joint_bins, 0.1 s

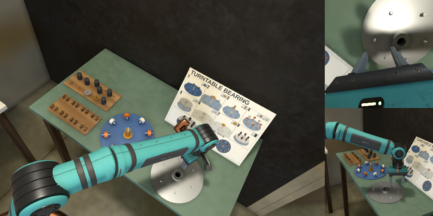R joints 26 18 88 0 73 -100, 754 -339 852, 0 0 -100, -96 28 0, 65. Camera 246 -393 1847, 53 26 -81, 60 -79 14

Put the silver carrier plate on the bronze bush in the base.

129 126 131 128 128 129 150
